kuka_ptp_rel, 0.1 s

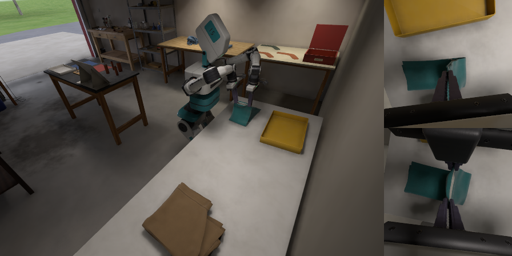R joints 127 24 -99 126 -71 74 -80, 331 -33 151, 22 8 -97, -2 -100 -9, 6. L joints 117 4 -102 80 -61 86 70, 438 -36 151, -1 1 -100, -3 -100 -1, 6. Torso joints 262. Base. Camera 754 -1251 872, -45 65 -61, 84 54 -5

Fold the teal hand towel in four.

R: PTP_REL {A1 0.16, A2 0.87, A3 -0.13, A4 0.82, A5 -0.14, A6 0.03, A7 0.75}
R: GRIP(6.3)
L: PTP_REL {A1 -0.40, A2 -0.78, A3 0.33, A4 -0.91, A5 0.00, A6 -0.08, A7 -0.87}
L: GRIP(4.6)
SET_base({forward 0.0, left 0.0, turn_left 0.64})
